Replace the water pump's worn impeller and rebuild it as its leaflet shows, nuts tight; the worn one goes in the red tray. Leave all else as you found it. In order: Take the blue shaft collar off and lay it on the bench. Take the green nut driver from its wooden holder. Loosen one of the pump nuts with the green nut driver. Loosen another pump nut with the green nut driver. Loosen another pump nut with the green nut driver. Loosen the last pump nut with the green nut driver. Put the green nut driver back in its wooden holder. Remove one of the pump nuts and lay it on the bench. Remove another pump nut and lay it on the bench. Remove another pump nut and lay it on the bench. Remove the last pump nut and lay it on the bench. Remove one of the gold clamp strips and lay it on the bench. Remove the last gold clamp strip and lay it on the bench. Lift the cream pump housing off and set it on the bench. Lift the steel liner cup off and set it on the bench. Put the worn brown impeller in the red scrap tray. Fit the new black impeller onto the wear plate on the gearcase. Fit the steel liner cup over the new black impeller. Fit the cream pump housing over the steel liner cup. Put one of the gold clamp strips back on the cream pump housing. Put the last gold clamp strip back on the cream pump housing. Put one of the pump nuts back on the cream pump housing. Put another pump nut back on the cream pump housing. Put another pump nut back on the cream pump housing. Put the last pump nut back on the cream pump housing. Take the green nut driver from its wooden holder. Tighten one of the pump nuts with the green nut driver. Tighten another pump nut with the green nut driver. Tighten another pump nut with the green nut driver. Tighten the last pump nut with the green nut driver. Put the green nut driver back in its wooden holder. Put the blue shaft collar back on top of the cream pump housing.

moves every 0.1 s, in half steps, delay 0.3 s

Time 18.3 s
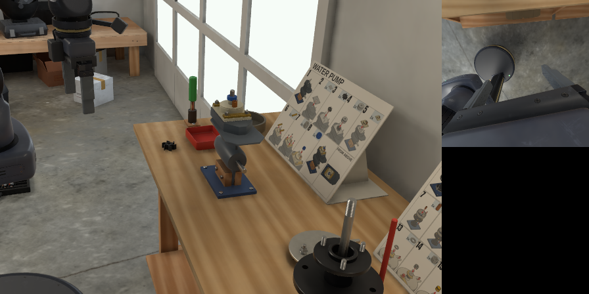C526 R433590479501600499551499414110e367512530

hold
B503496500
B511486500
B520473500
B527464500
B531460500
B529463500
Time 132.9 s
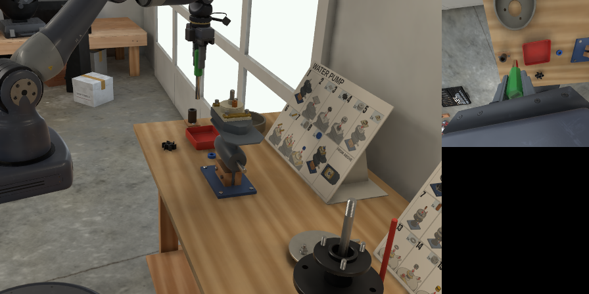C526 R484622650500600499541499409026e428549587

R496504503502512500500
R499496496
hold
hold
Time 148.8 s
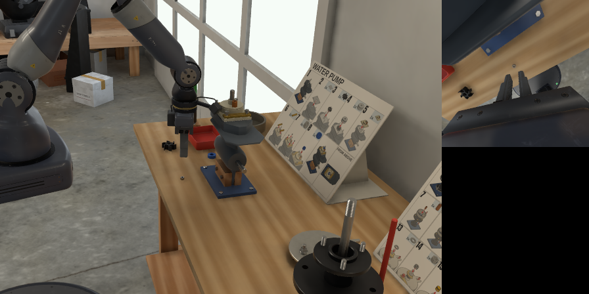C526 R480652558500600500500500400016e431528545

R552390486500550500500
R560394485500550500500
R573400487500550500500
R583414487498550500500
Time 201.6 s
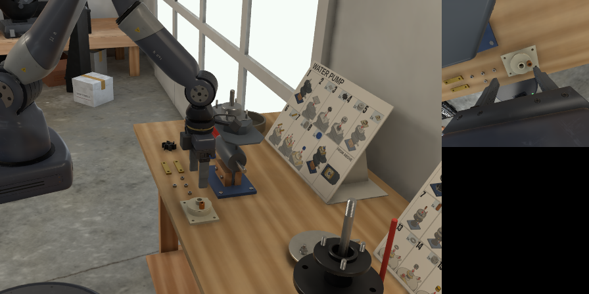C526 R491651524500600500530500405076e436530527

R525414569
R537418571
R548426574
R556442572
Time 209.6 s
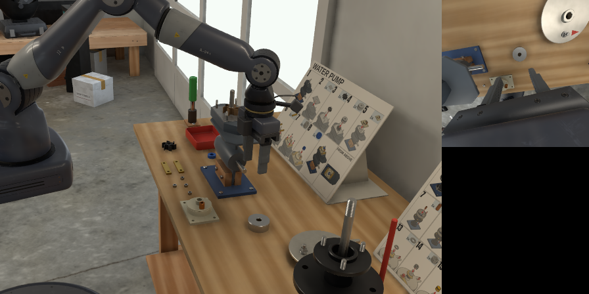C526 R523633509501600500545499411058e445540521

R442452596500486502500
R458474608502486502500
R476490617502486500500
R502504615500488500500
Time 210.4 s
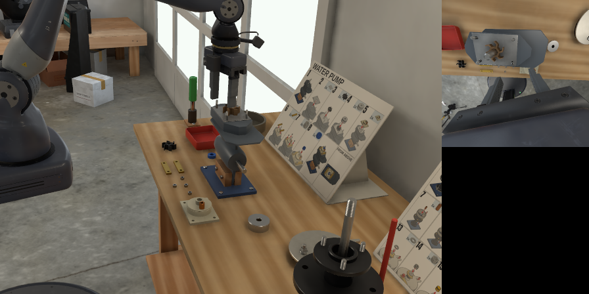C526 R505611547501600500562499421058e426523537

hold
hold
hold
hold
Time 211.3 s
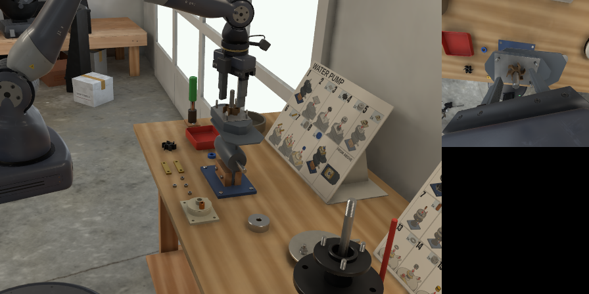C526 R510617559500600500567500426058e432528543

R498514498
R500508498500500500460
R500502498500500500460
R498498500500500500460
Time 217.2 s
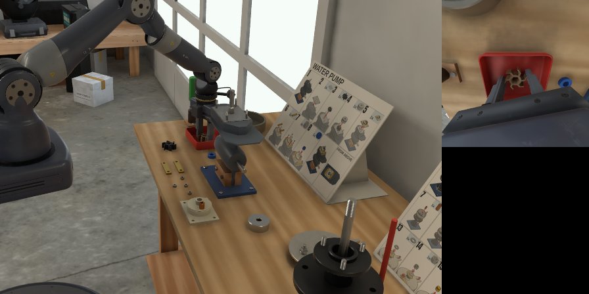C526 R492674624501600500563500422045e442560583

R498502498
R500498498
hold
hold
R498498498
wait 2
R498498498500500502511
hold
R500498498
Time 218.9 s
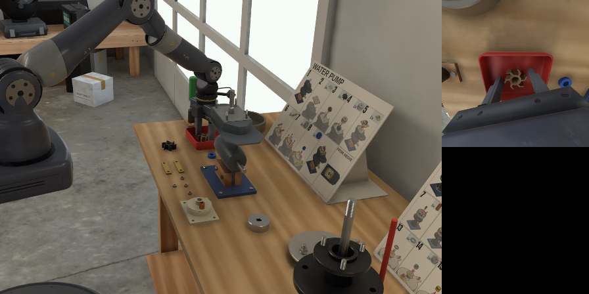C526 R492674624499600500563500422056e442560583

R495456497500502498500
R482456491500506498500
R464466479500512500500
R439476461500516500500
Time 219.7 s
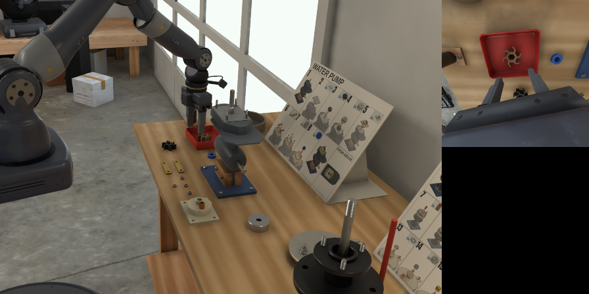C526 R483662618500600500555500416056e436548578

R458520474500516502500
R480516487
hold
hold
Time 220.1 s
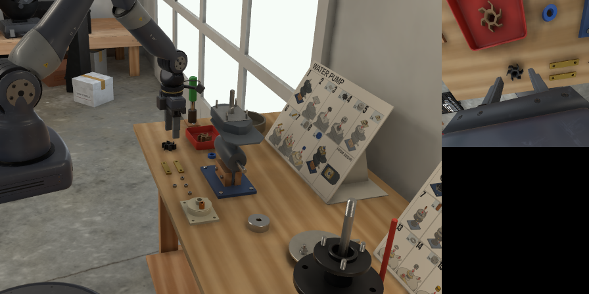C526 R466664608500600500541500409056e428537574

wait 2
R499518504
R500534510500502500500
R501528508
R500516500
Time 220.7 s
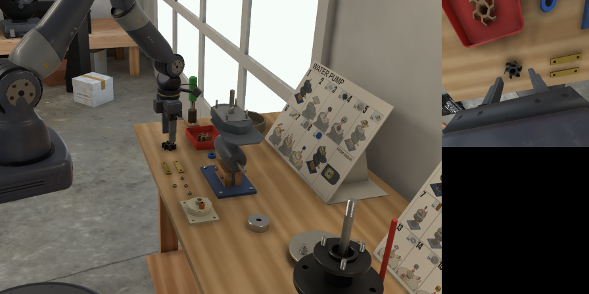C526 R465665607500600500539500408056e428537574

R497514496
R498518498500500500492
R500514500
R500506498500500500483
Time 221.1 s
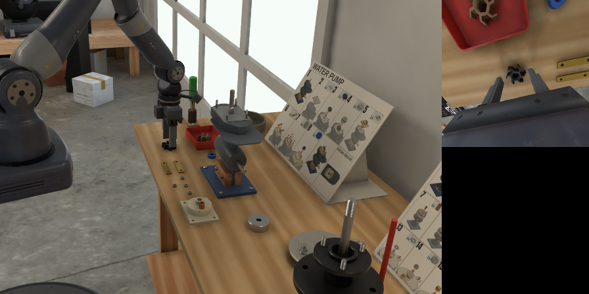C526 R465671609500600500538500408056e430541577

R500502498
R500500498
hold
hold
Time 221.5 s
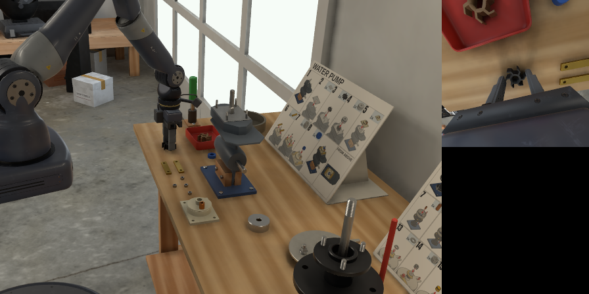C526 R465674609500600500539500408045e431543578

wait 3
R500500498
hold
hold
R500492498
R500480498
R505460493500498498500
R512440486500494498500
R520418475500492500500
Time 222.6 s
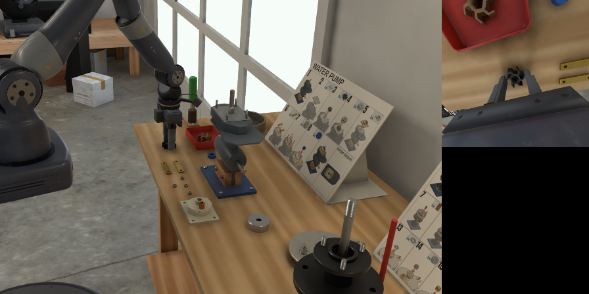C526 R465673609499600500538500408040e431543578

R531402463500490500500
R538394456500488500500
R539394453500488500500
R543398453500490502500
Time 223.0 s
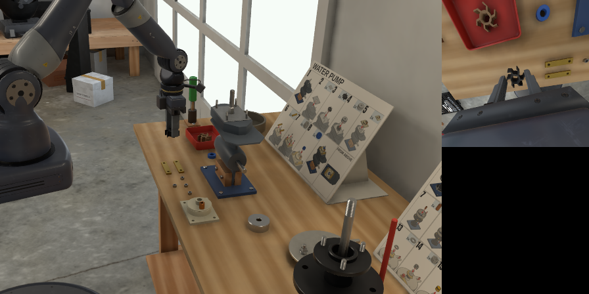C526 R468659605500600500543500410040e427536572

R547400450500490502500
R548402446500490500500
R552404441500490500500
R555410437498488500500
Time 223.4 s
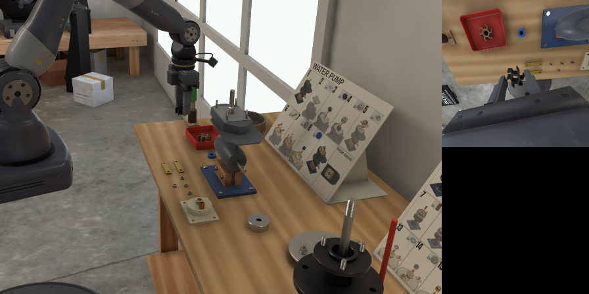C526 R478636595500600500550500413040e422526560

R559418436498488500500
R564422431500490500500
R566432427500490500500
R569448423500490500500
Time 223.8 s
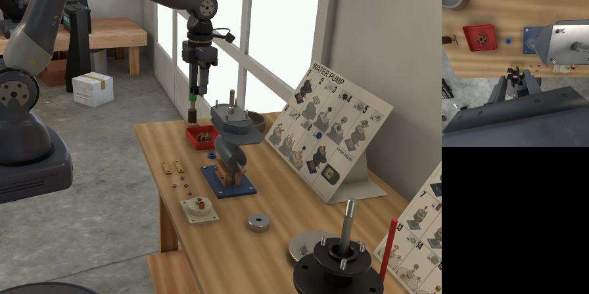C526 R489616582500600500557500418040e419522551

R569468425500490500500
R553498439500490500500
R533518463498492498500
R515516481
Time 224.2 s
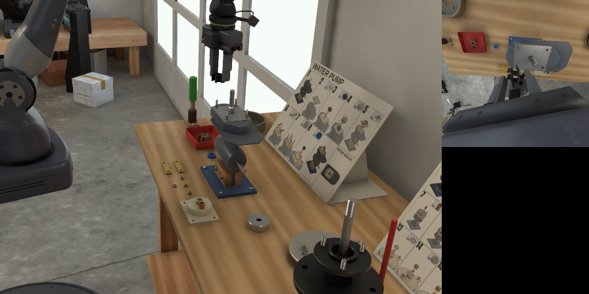C526 R504603566500600501563501423040e423523545

hold
hold
hold
hold
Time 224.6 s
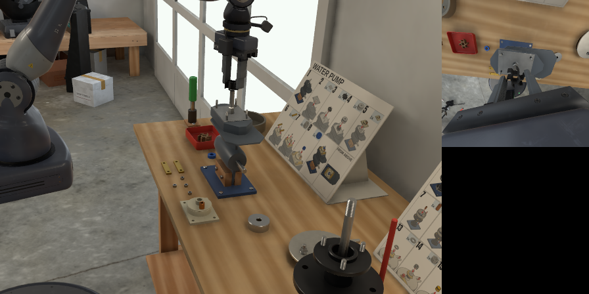C526 R511605559500600500567500426040e430527542

hold
R498498500
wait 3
R498502500
R498506500
R498510500
R498512498
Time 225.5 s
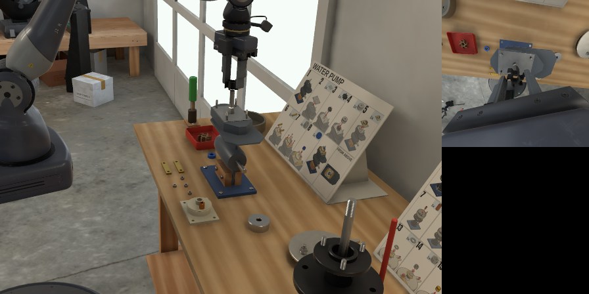C526 R511605559500600499567499426040e430526542

R498520498
R498526498
R498530500
R498530500
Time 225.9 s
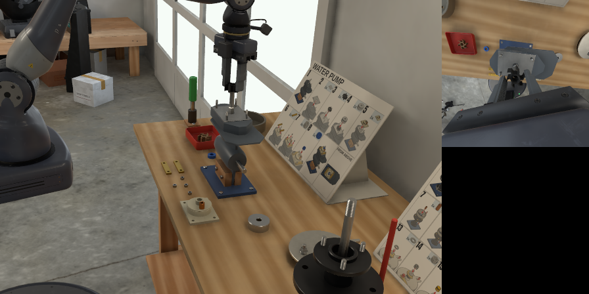C526 R511607559500600499567499426040e430527542

R498530500
R500528498502500500500
R500516498
R498504498500500500494
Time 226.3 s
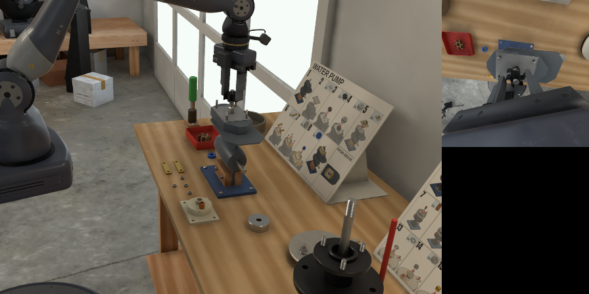C526 R510614559500600499567499426043e431528543

R498498500
hold
hold
hold
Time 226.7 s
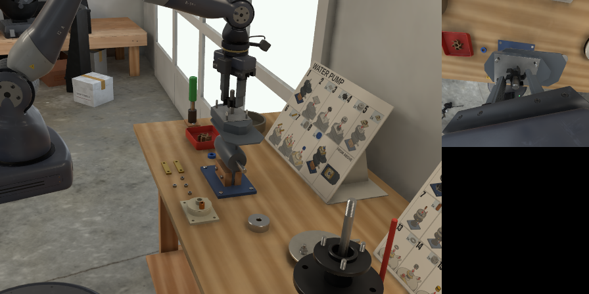C526 R510617559500600500567500426045e433529543

R498500498
R498504498
R498506498
R498506498500502500500
hold
R500502500
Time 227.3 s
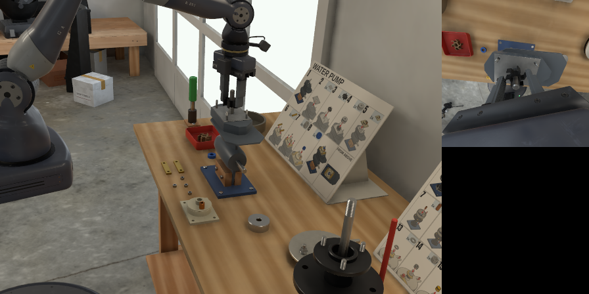C526 R510617559500600500567500426045e433529543

hold
R500502502
hold
R500502500
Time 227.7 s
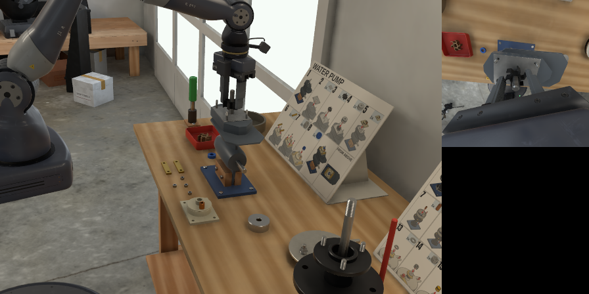C526 R510618559500600500566500425045e433529543

R498502498
hold
R498500498
R498500500
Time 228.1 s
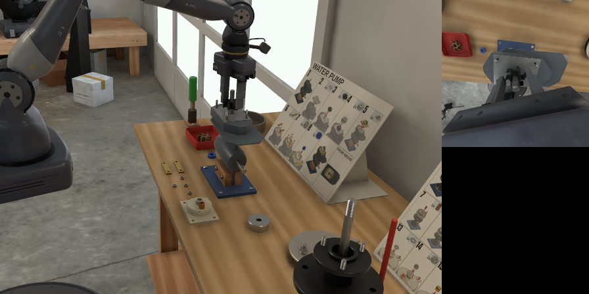C526 R511619559500600500566500425045e433529543

R498502500
R498508500
R498512500
R498512500
R498510500
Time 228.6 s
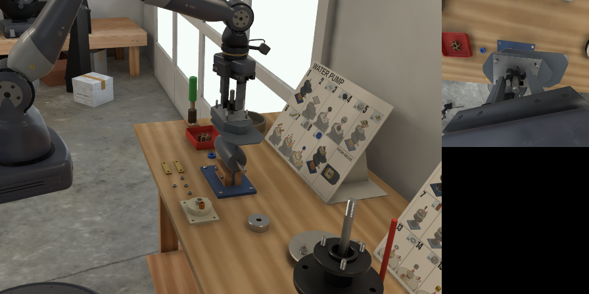C526 R510619559500600500566500425045e433529543

R498508500
hold
R500502500
hold
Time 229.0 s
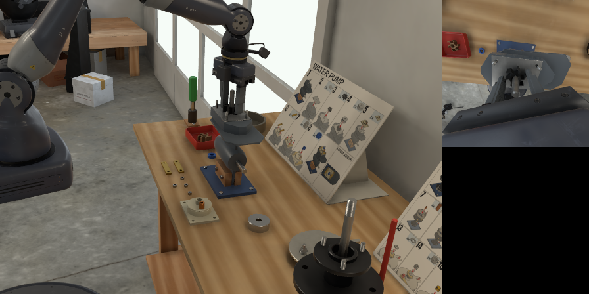C526 R510622559500600499566500425045e434530543

hold
R498500500500500500512
hold
R500498500
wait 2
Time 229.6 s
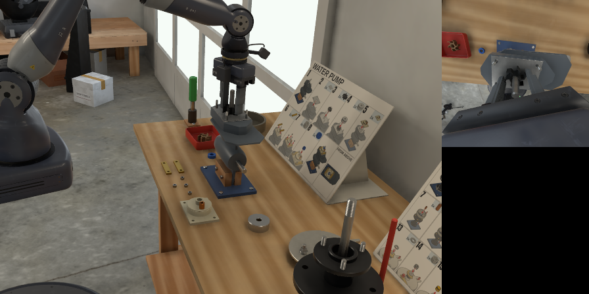C526 R510622559500600500566500425047e434530543

hold
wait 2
R498490498
R498482498
R498480500
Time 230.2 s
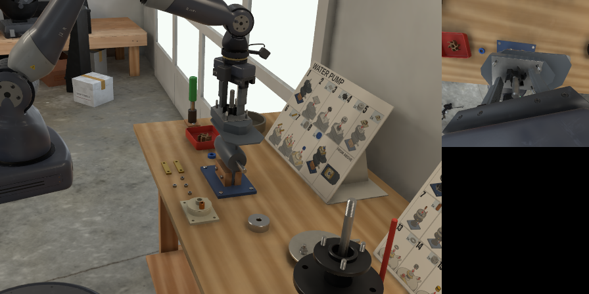C526 R511622559500600500566500425057e434530543

R495482497
R485478484502502500500
R474472464502506500500
R469470432500510500500
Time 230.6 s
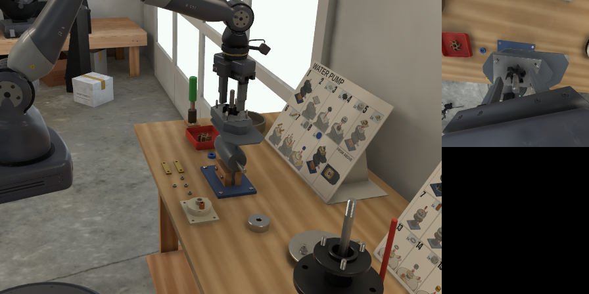C526 R510619560500600500566500425057e433529543

R471472403500512500509
R488482384500514500500
R510494381500514500500
R535512387498514502500
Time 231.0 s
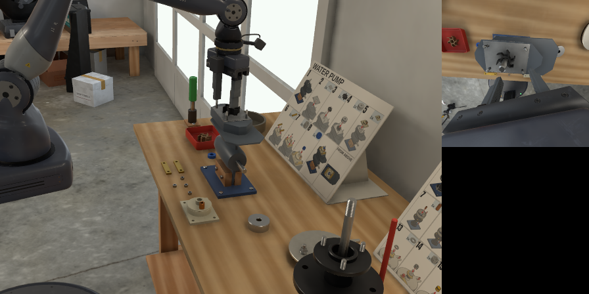C526 R505613549500600500562500422057e428525539

R552530393498514500500
R561552408500512500500
R561570426500512500500
R556590445498514500500
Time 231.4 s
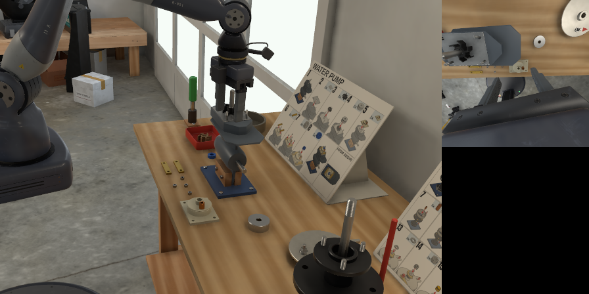C526 R510614524500600500553500415066e428525530

R548606458498514498500
R538614470500514498500
R528616482500514498500
R519618489500514498500
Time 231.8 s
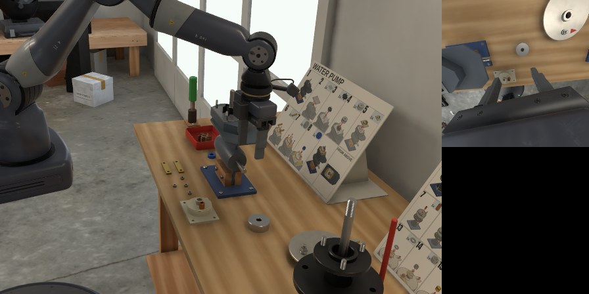C526 R522630509499600500545501411066e443537522

R511610494500512498500
R506592499500510498500
R502566500498508498500
R500534500
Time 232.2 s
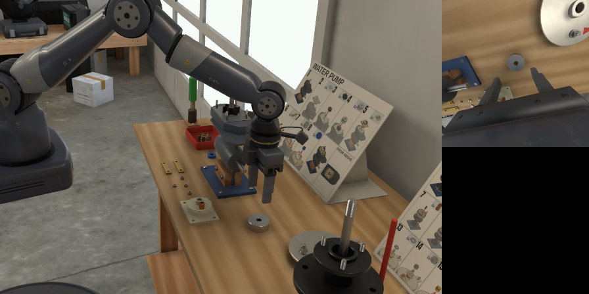C526 R528656504500600501536501407066e455552518

R498512502500502500500
hold
R498498500
R498500500
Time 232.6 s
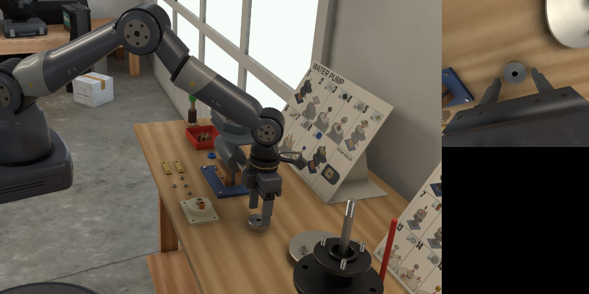C526 R528668504500600500531500405066e459561517

R500510500
R500522500
R498526500
R498522500
R498512500500500498500
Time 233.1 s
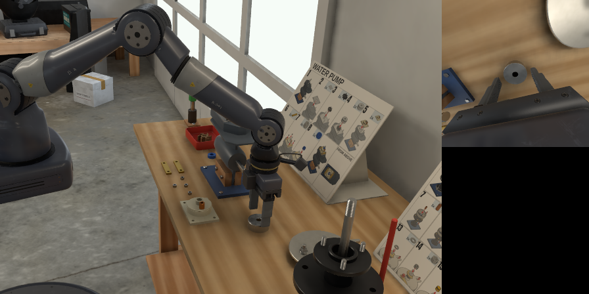C526 R529669504500600500531500405066e460562517

R498506500500500498460
R498502500500500500460
R498500500500500500460
R498498500500500500460
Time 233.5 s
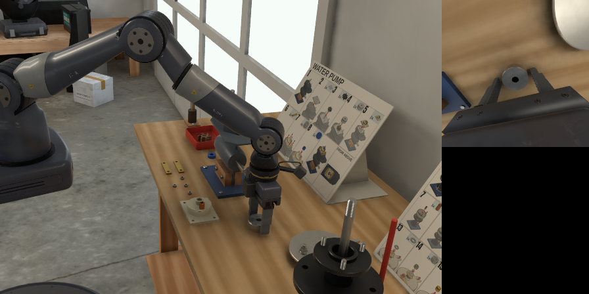C526 R529674504500600500531500405066e461565517

R498498500500500500490
R500498500500500500490
R500498500500500500490
R498498500
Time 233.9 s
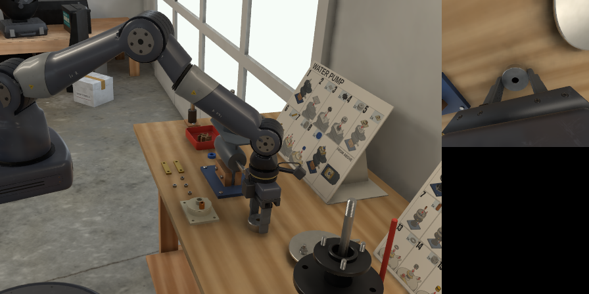C526 R528674504500600500531500405052e461565517

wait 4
R498488500
R498476500
R498456500
R498438502
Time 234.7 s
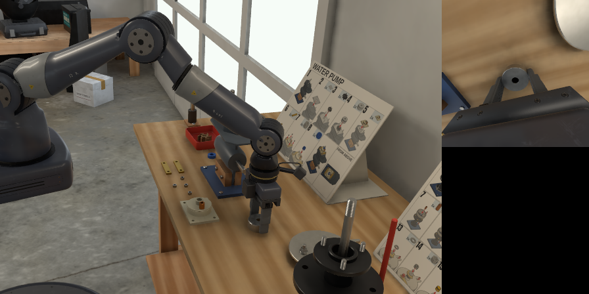C526 R529674504500600500531500405052e461565517

R497412507
R494392513
R491384522
R488382530
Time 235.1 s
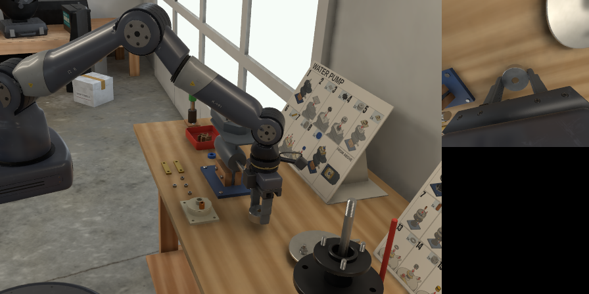C526 R529666505500600500531500405052e459560517

R484386541
R481392549
R477398560
R474404571
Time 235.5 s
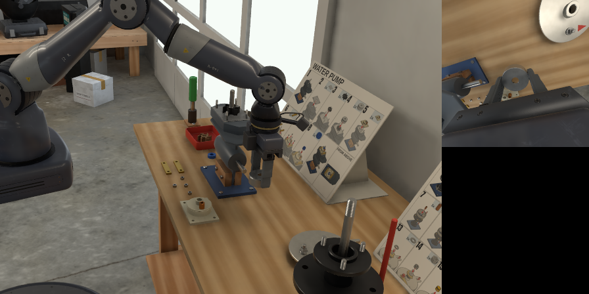C526 R527642509500600500531500405052e451547521

R472414579
R471424585
R468432594
R465442601
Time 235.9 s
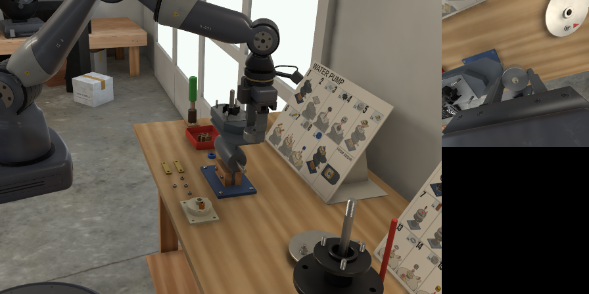C526 R523620522500600500531500405052e442535527

R465460601
R466478596
R475500575
R483514545
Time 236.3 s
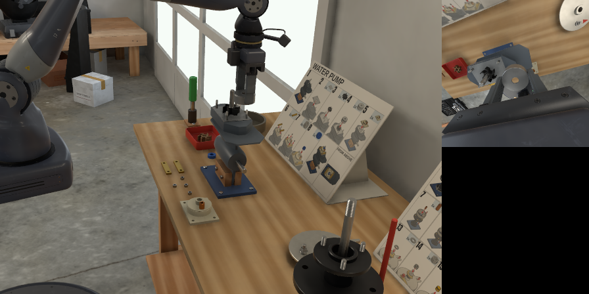C526 R516605542500600500531500405052e433528536

R491514520
hold
hold
hold
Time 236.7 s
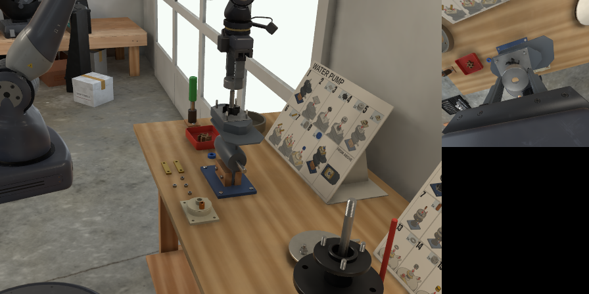C526 R511604559500600500531500405052e430526542

R500502498
R500506498
R498518498
R498528498
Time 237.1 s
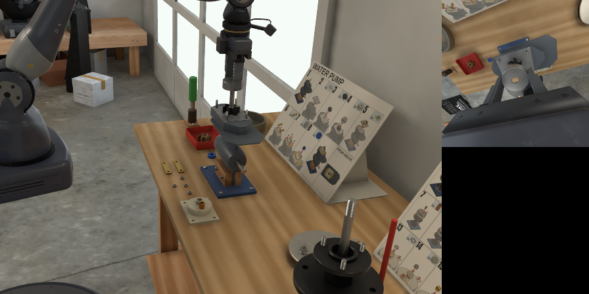C526 R510605559500600500531500405052e430526542

R498532500
R500532500
R498532498
R498532498
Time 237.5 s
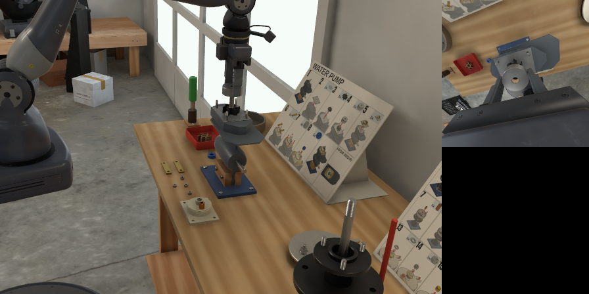C526 R510610559500600500531500405052e431527542

R498532498
R498532500
R500522500
R498514498
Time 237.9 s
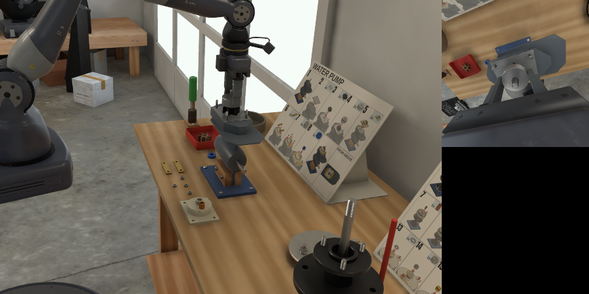C526 R510617559500600500531500405052e432529543

R498508498
R498504498
hold
hold
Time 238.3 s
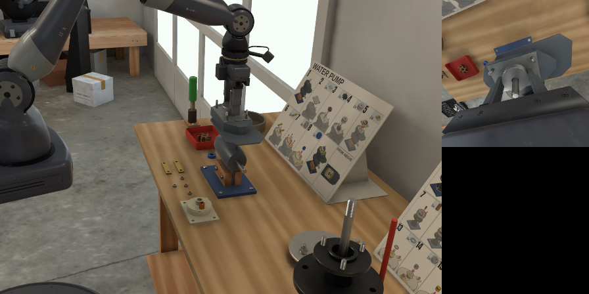C526 R510622559500600500531500405052e434530543

R498500500500500500514
R498498500
hold
hold
R500498498
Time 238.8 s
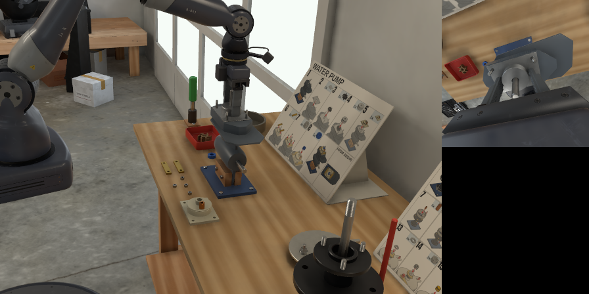C526 R510623559500600500531500405062e434530543

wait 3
R498490500
R498482500
R498476498
R497476496
